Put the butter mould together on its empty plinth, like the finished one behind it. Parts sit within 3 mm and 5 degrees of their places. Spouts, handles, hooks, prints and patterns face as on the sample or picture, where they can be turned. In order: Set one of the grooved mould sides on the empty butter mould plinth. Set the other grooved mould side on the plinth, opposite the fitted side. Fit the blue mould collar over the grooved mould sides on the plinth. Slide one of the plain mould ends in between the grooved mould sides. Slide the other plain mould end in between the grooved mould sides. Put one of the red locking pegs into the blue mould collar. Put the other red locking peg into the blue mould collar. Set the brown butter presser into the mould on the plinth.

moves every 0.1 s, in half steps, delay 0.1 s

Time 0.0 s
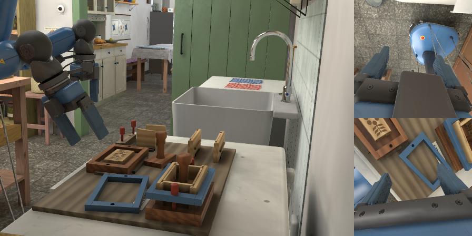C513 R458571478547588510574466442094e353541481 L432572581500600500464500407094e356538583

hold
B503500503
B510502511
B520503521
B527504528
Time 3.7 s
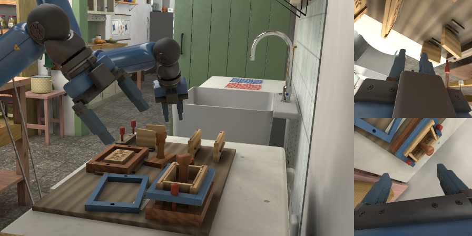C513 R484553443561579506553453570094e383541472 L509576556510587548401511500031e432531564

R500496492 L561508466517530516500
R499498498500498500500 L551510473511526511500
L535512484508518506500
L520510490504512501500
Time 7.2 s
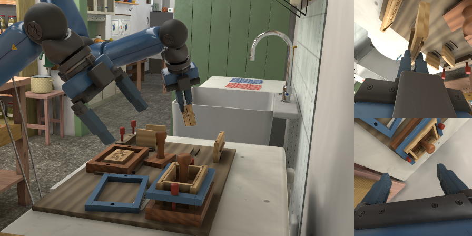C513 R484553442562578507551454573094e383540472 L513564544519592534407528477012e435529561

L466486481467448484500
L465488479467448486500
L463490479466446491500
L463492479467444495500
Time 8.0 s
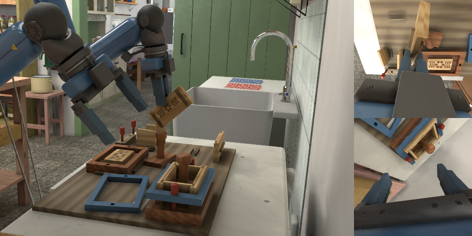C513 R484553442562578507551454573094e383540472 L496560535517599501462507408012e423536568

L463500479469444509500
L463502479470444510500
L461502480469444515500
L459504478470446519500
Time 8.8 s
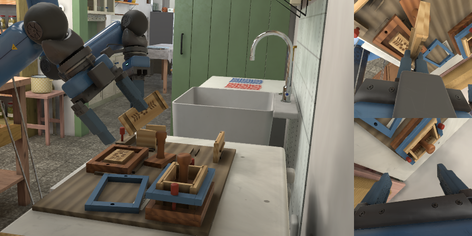C513 R484553442562578507551454573094e383540472 L479562526507594468548469418012e410540576

L457514481481450534500
L455518479483452536500
L455522479486454539500
L457528481488456539500
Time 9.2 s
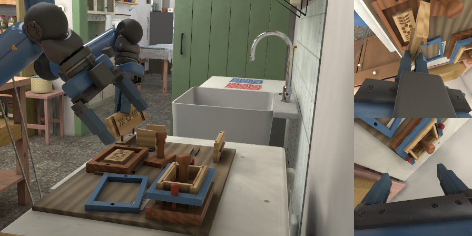C513 R484553442562578507551454573094e383540472 L468566520495589454585480451012e403541580

L462532484489460536500
L469536486492468529500
L478538489493476521500
L488532493495486512500
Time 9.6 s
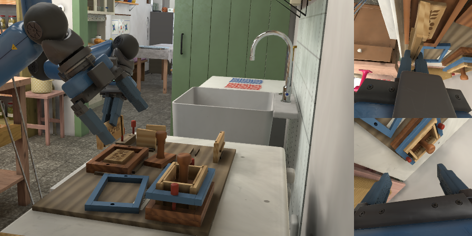C513 R484553442562578507551454573094e383540472 L461575517487584447597498475012e398542583

L493524498497494505500
L496514501
hold
hold
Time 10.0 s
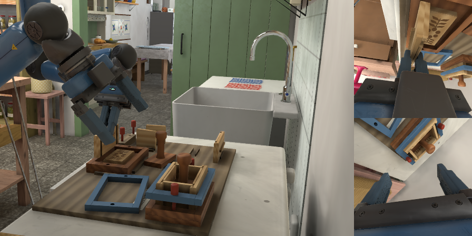C513 R484553442562578507551454573094e383540472 L460578517487583445597500477012e396542583

hold
hold
hold
L502498499
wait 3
L500504500
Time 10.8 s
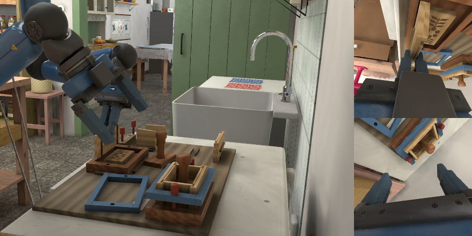C513 R484553442562578507551454573094e383540472 L460578517487583445597500477012e396542583

L501510502501498502500
L501514502
L500512500
L500512500
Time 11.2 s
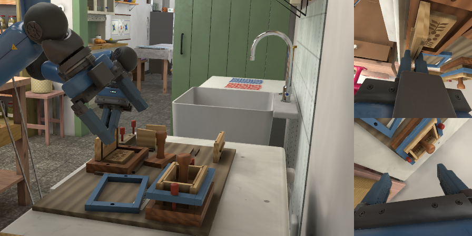C513 R484553442562578507551454573094e383540472 L460580517487583445598501478012e396542583

L500512500
L498512501
L498510501
L500508500
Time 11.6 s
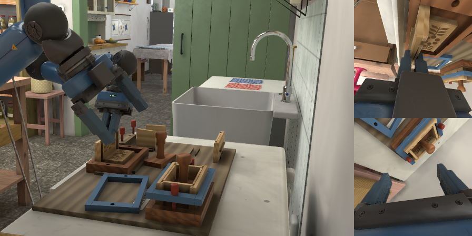C513 R484553442562578507551454573094e383540472 L460583517487583445598501478012e396542583

hold
hold
L500502500500500500511
hold
hold
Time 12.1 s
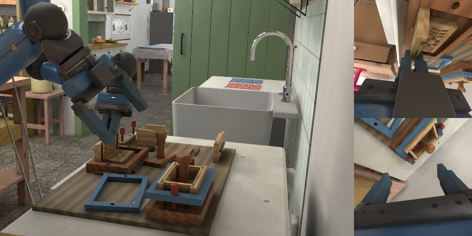C513 R484553442562578507551454573094e383540472 L460584517487583445598501478012e396542583

hold
L500496500
L500484500
L502470501
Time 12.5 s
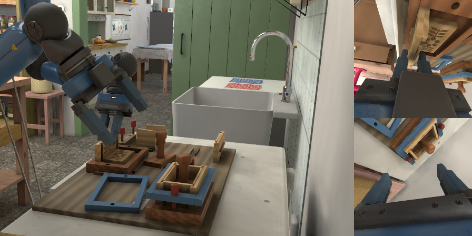C513 R484553442562578507551454573094e383540472 L460583517487583445598501478023e396542583

L518462505
L541460512498500501508
L570460522
L595464530496500501500
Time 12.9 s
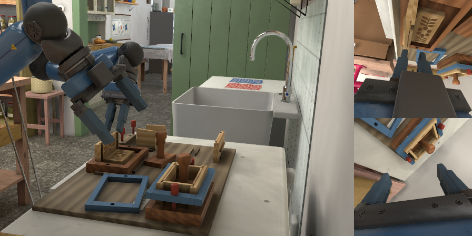C513 R484553442562578507551454573094e383540472 L469574520487582444598501478023e404541580

L609470534496500501500
L615470534496500499500
L616472536496500499500
L616474536496500501500
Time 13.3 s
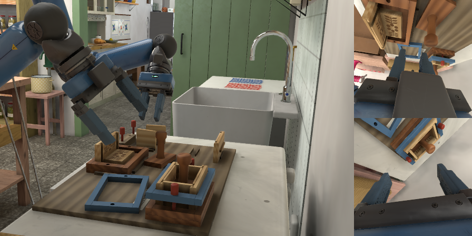C513 R484553442562578507551454573094e383540472 L491568526486580442598500478031e420538578

L618474536496500501500
L618476536496500499500
L612478535496500499500
L604480531496500499500
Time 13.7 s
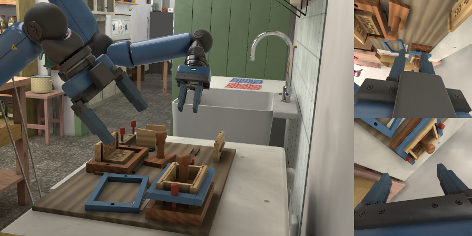C513 R484553442562578507551454573094e383540472 L520562535485577438597501477031e450523579

L589484527
L572488521499498498500
L549490513499498498500
L530494510
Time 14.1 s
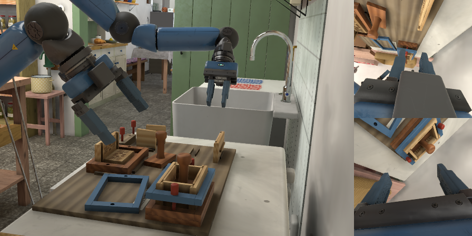C513 R484553443562578507551454573094e383540472 L536560539485576437597500477031e463510580

L514498504500500500500
hold
L500500500
hold
